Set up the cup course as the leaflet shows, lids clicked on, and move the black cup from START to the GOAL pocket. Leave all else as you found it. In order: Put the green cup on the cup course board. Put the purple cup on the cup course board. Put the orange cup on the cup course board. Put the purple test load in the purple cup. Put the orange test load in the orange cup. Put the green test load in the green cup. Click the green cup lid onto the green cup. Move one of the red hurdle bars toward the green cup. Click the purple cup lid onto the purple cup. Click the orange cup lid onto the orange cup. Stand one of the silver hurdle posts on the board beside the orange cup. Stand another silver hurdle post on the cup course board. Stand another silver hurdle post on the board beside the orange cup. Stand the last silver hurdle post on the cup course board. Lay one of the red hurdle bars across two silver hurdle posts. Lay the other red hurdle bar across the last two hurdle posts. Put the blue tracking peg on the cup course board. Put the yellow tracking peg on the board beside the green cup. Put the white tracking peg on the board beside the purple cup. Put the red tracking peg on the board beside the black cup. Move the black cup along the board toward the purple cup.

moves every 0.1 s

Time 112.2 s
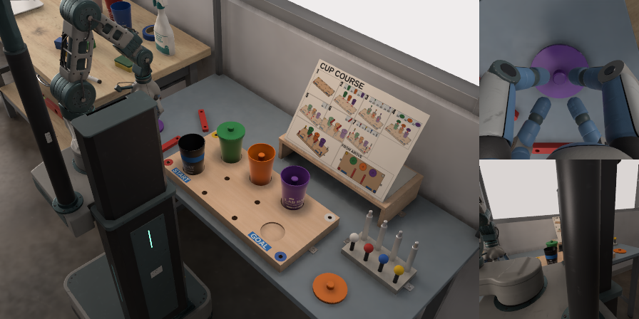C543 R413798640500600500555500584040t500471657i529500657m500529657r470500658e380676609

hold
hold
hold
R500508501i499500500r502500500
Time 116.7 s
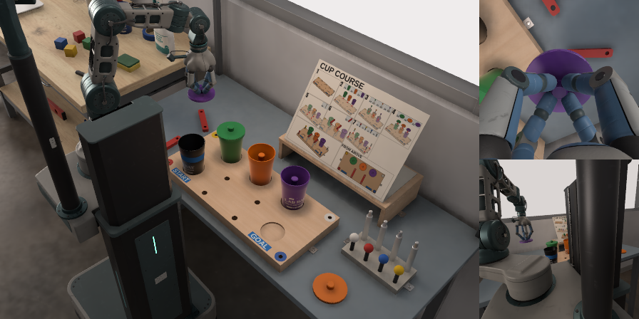C543 R468758625500600500557500582016t500482657i518500657m500518656r483500657e404675598

B447501487
B442501485
B439501486
B438501487
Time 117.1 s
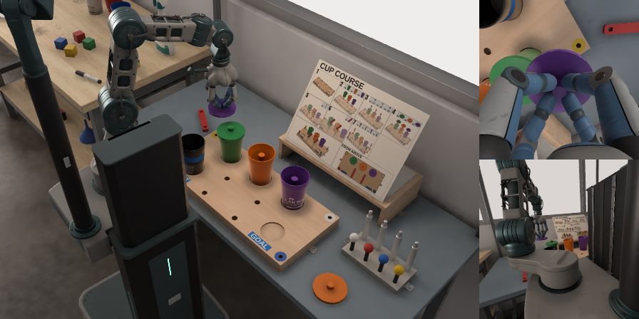C543 R488758602500600500561500579016t500482657i518500657m500518656r483500657e423675578

B441501487
B447501488
B456500490
B466500493
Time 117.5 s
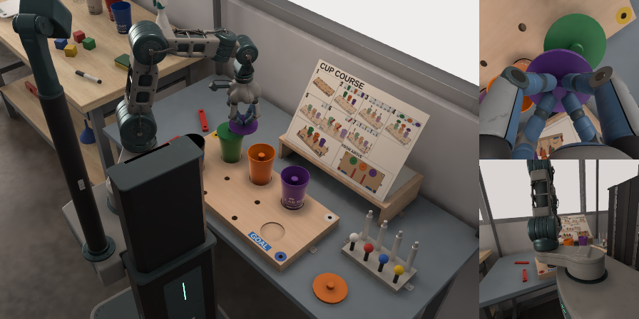C543 R505758580499600500564500577016t500482657i518500657m500518656r483500657e439675558

B477500495
B489500497
B493500501
R499500502499500499500 B485500505
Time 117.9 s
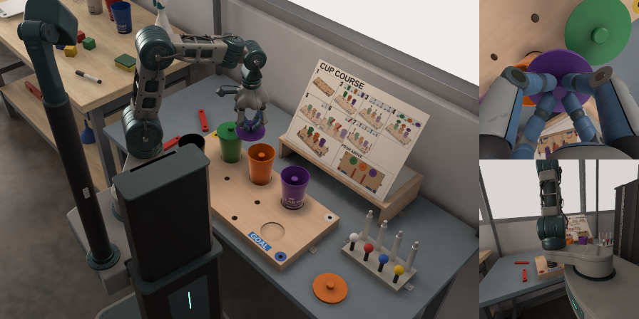C543 R509758575500600500565500576016t500482657i518500657m500518656r483500657e444675552

B473500509
R502499497 B461500512
B452499515
B445499517
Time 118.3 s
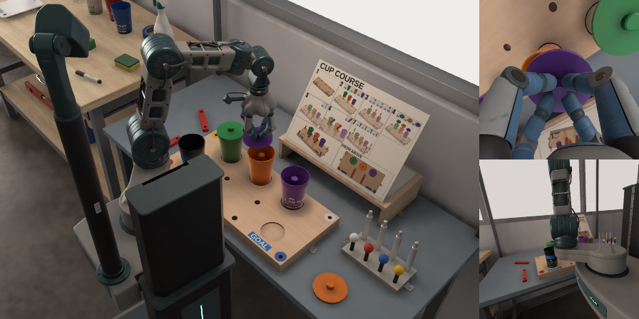C543 R516758564500600500562500578016t500482657i518500657m500518656r483500657e451675540

B440499517
B438499517
B439499518
B443499517
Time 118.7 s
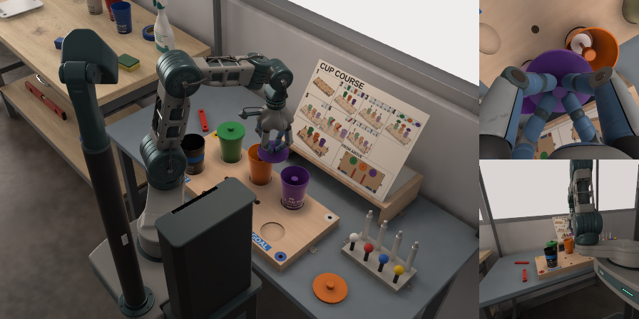C543 R529758546500600500558500582016t500482657i518500657m500518656r483500657e464675519

B449499515
B457499512
B468500508
B480500505
